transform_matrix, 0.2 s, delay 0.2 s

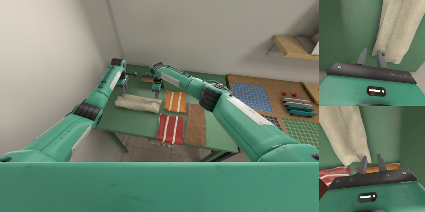R 694 15 829, -11 2 -99, 98 -19 -11, 30. L 735 252 829, -12 1 -99, -98 18 12, 30. Base. Head 0 55. Camera 129 1 1504, 57 0 -82, 0 -100 0
right matrix: 0.187 0.976 -0.108 0.694 0.982 -0.186 0.023 0.015 0.002 -0.110 -0.994 0.829; gripper: 0.030
left matrix: -0.180 -0.977 -0.116 0.735 -0.984 0.180 0.015 0.252 0.007 0.117 -0.993 0.829; gripper: 0.030
base: 0.000 0.000 0.000
head: 0.000 0.961

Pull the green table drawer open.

right matrix: 0.187 0.976 -0.107 0.699 0.982 -0.186 0.022 0.014 0.001 -0.109 -0.994 0.827
left matrix: -0.181 -0.977 -0.114 0.741 -0.983 0.180 0.016 0.252 0.005 0.115 -0.993 0.828
